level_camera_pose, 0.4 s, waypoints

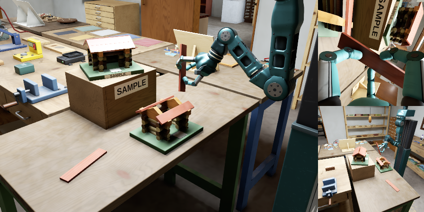R 101 413 1177, -74 47 47, -16 -81 56, 44, tips 0 -31 139, 26 15 137, -26 15 137. Base. Camera 648, 0 44 90, 100 -1 0
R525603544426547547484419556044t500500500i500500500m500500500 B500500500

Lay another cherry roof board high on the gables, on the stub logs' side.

R517604530427564525509473596029i494497497m507497497
